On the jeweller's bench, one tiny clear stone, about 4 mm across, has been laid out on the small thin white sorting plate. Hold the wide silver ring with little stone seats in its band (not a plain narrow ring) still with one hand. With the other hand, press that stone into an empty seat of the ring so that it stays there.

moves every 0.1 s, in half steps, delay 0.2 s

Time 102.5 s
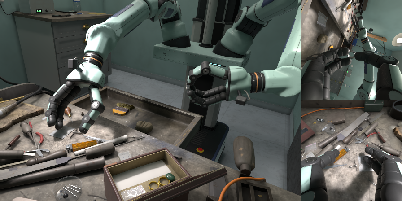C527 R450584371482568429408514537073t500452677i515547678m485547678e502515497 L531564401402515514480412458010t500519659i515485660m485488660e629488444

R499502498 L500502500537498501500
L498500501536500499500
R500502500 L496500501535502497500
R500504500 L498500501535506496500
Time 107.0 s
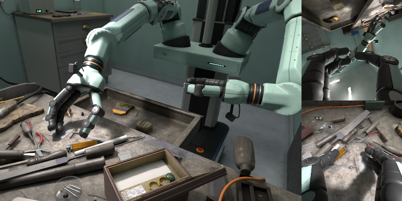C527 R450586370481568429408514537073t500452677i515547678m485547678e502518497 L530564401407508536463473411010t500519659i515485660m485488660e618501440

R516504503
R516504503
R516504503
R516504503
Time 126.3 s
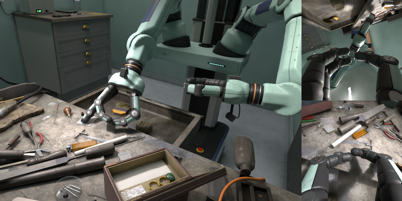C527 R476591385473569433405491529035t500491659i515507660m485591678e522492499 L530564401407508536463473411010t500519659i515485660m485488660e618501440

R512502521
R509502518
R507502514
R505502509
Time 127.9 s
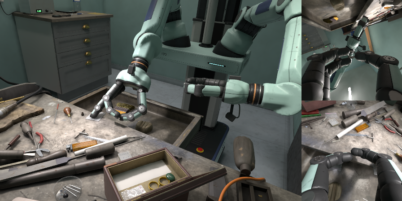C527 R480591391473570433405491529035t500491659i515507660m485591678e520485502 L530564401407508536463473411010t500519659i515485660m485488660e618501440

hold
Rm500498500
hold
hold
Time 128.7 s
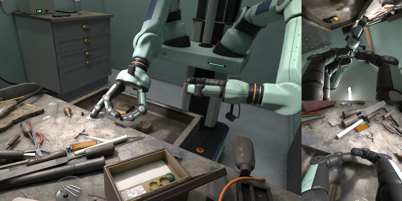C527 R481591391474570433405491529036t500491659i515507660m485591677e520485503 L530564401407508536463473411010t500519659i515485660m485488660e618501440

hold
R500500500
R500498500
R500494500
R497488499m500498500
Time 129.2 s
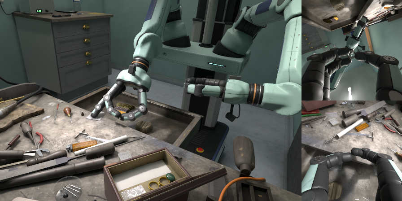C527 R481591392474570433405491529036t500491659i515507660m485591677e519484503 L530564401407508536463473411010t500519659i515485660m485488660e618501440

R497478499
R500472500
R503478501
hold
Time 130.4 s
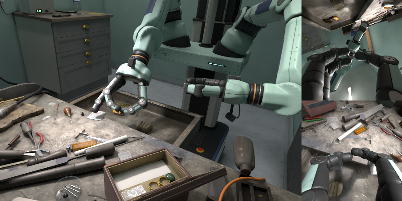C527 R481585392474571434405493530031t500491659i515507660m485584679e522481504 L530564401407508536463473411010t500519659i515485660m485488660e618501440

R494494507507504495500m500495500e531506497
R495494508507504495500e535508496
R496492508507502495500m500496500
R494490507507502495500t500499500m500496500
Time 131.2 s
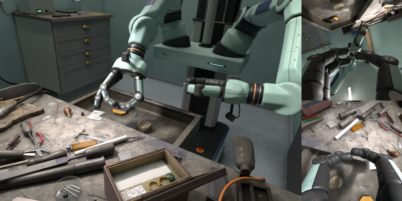C527 R478583395477578442406497533028t500490659i515507660m485573678e531483503 L530564401407508536463473411010t500519659i515485660m485488660e618501440

R495496508507504495500t500490500m500496500
R495496508507504495500t500491500m500496500
R492496507507502497500t500493500m500496500
R494496507507502495500t500494500m500495500
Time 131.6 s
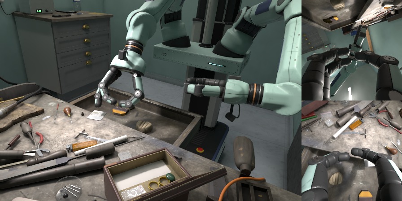C527 R477582397478581446406498535035t500480659i515507660m485569678e532484503 L530564401407508536463473411010t500519659i515485660m485488660e618501440

R494498507507502495500m500495500
R492498507507504495500m500495500
R492500507507504495500m500495500
R492498507507504497500m500495500
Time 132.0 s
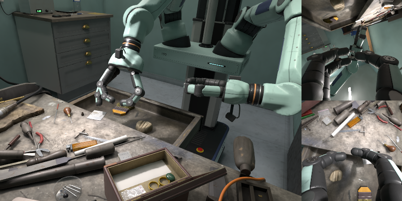C527 R476581398480585450407500537039t500473659i515507660m485564678e532486502 L530564401407508536463473411010t500519659i515485660m485488660e618501440

R490500508507502497500m500495500
R492502507507502495500m500495500
R490502508507504495500m500495500
R492500507507504495500m500495500
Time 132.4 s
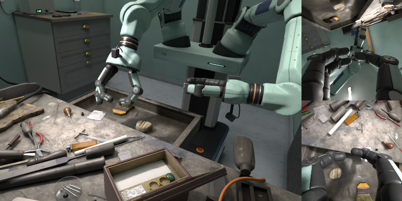C527 R474581400482588456408500539037t500473659i515507660m485557678e530487501 L530564401407508536463473411010t500519659i515485660m485488660e618501440

R492502507507502497500t500499500m500495500
R492502507507502497500t500498500m500495500
R490504508507502495500m500495500
R490504508507504495500m500495500
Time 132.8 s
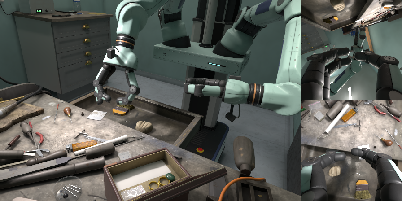C527 R472582402483591461409500541034t500472659i515507660m485552678e529489500 L530564401407508536463473411010t500519659i515485660m485488660e618501440

R490506508507504497500m500495498
R492504507507502497500m500495496
R490504508507502497500m500495494
R490504508507504495500m500495493
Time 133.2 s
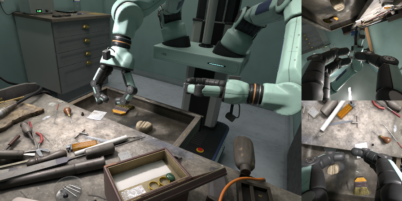C527 R471583404484593466410501543033t500471659i515507660m485546677e526492499 L530564401407508536463473411010t500519659i515485660m485488660e618501440

R492504507507504495500m500496493
R491504510507502497500m500496493
R491504510507502497500m500496493
R490506508507502495500m500496493
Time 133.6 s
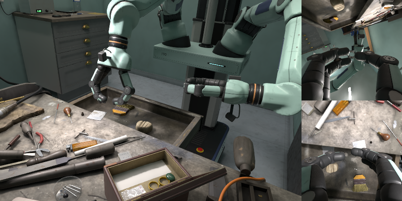C527 R468584406486595472411501546029t500471659i515507660m485539667e523495499 L530564401407508536463473411010t500519659i515485660m485488660e618501440

R491506505507502495500m500496495
R490506508507504497500m500496497
R490504508507504497500m500496499
R492502507507502495500m500495500
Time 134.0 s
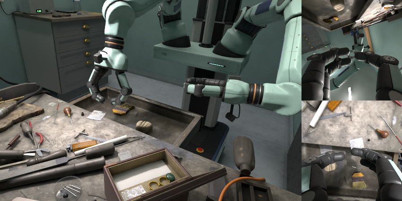C527 R466585407488597477412501548026t500471659i515507660m485533660e519498498 L530564401407508536463473411010t500519659i515485660m485488660e618501440

R490504508507502495500m500495500
R490506508507502497500m500495500
R492504507506502498500m500495500
R495502504504502499500m500495500
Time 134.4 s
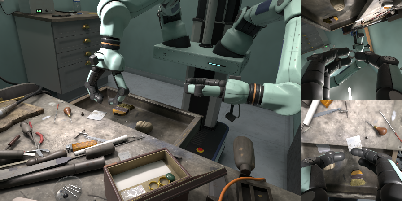C527 R465586409490598482413501549024t500471659i515507660m485528660e515502497 L530564401407508536463473411010t500519659i515485660m485488660e618501440

Rm500495500
Rm500495500
Rm500495500
Rm500495500
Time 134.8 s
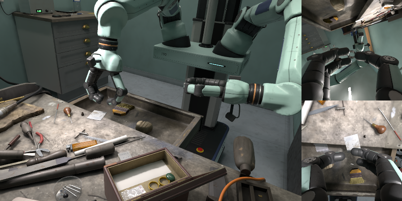C527 R464586410491598484413500550021t500471659i515507660m485523660e514503497 L530564401407508536463473411010t500519659i515485660m485488660e618501440

Rm500495500
Rm500495500
Rm500495500
Rm500495500
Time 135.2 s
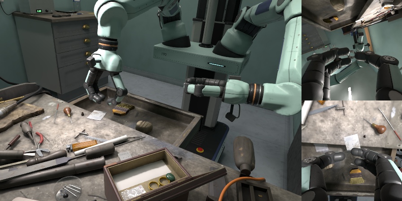C527 R464586410491598484413500550018t500471659i515507660m485516660e514503497 L530564401407508536463473411010t500519659i515485660m485488660e618501440

Rm500495500
Rm500495500
Rt500492502m500495500
Rt500494502i500498499m500500499
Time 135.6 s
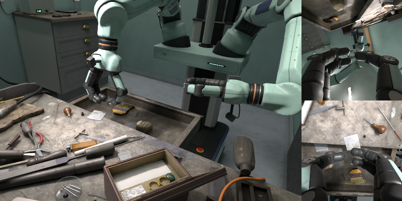C527 R464586410491598484413500550015t500471659i515507660m485510660e514503497 L530564401407508536463473411010t500519659i515485660m485488660e618501440

Rt500493502i500499500m500499500
R501504502t500500498m500498500
R499510503t500502498i500501500
R498514501
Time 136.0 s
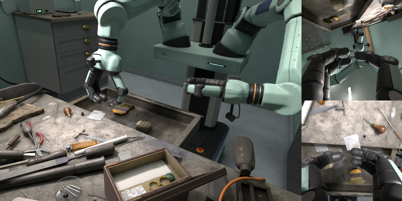C527 R464587410491598484413500550020t500464660i515506660m485508660e514503497 L530564401407508536463473411010t500519659i515485660m485488660e618501440

R498516501
R501516502t500501500
R499516503
R499516503t500497502i500499499m500499499
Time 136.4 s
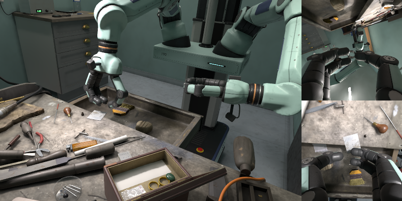C527 R464590410491598484413500550017t500466659i515507660m485506660e514504497 L530564401407508536463473411010t500519659i515485660m485488660e618501440

R498516501t500499502i500497499m500498499
R500516500t500500501
R500514500
R501512502t500499498i500502501m500502501
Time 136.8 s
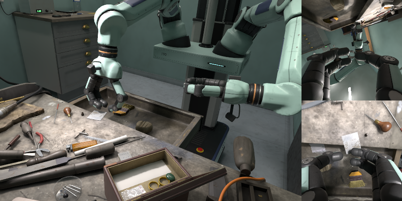C527 R464593410491598484413500550017t500465660i515505659m485505659e514506496 L530564401407508536463473411010t500519659i515485660m485488660e618501440

R500508500t500501498m500502501
hold
R500500500
hold
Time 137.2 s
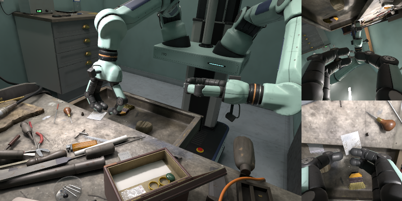C527 R464595410491598484413500550017t500466659i515506660m485506660e514507496 L530564401407508536463473411010t500519659i515485660m485488660e618501440

hold
Rt500496503
Rt500498503i500498499m500498499
Rt500500502
hold
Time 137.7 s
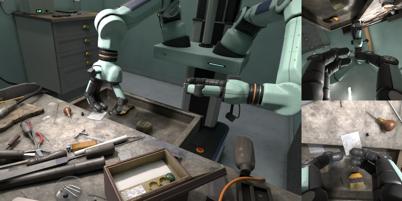C527 R464595410491598484413500550019t500464661i515506660m485506660e514506496 L530564401407508536463473411010t500519659i515485660m485488660e618501440

hold
Rt500501499
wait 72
R501496502i500501500m500501500
R502492506501500497500i500509501m500509501
R502490510503500497500t500499499i500521501m500521501
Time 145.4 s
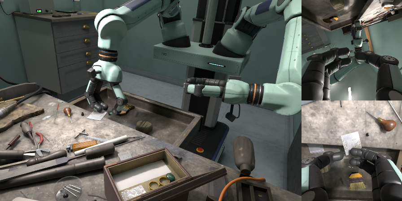C527 R464595411491598484413500550015t500467660i515505659m485505659e514506496 L530564401407508536463473411010t500519659i515485660m485488660e618501440

R499492513507500495500i500520500m500520500
R499496513509500495500t500499500i500520500m500520500
R497498514509500495500
R499500515509500495500
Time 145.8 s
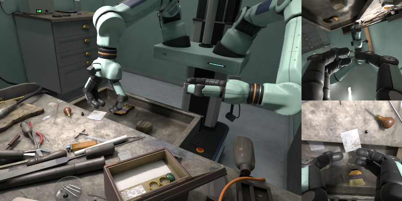C527 R464593413494599488413501550037t500466659i515526660m485526660e512506497 L530564401407508536463473411010t500519659i515485660m485488660e618501440

R497502516509500495500
R499504515511500494500t500501499
R497504514511500494500
R497508514509500495500
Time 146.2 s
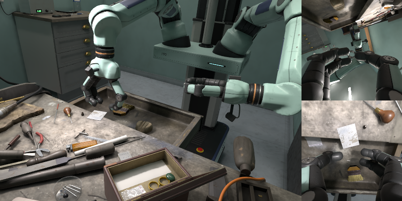C527 R464594416497600494413501550044t500465659i515533660m485533660e508509497 L530564401407508536463473411010t500519659i515485660m485488660e618501440

R498510511507500495500
R498512507506500498500
R497514503
R499514503
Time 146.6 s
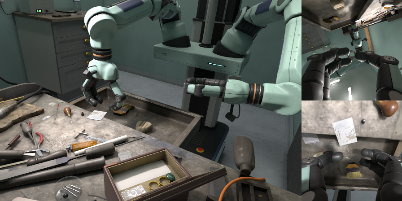C527 R463596419500600500413500550044t500466659i515533660m485533660e503514497 L530564401407508536463473411010t500519659i515485660m485488660e618501440

R501508502
R500504500
hold
hold
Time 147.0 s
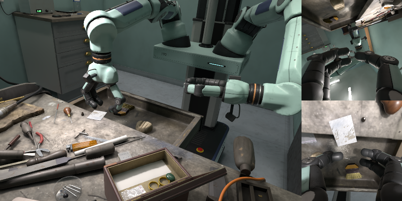C527 R463598419500600500413500550044t500466659i515533660m485533660e503516497 L530564401407508536463473411010t500519659i515485660m485488660e618501440

hold
R500504500t500503500i500499500m500498500
R500512500t500506500i500495500m500495500
R500520500
R500522500t500504500i500495500m500495500
